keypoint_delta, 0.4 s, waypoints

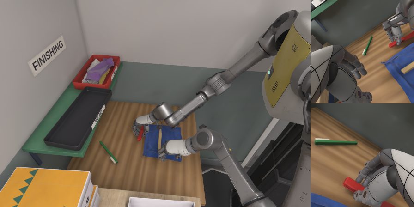R -55 830 659, -9 99 -5, -98 -7 18, 15, tips 16 33 135, 25 65 135, 6 65 135, -12 64 131. L 102 722 455, -5 99 10, 99 7 -14, 39, tips 14 -23 135, 25 -78 136, 7 -78 135, -12 -79 131. Base. Camera 885, 3 66 75, 100 -4 0

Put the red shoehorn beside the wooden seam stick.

R548499482488499503517502495t500515496i499494498m500496498r500497499 L499500500t500500500m500500500r500500500 B500500500
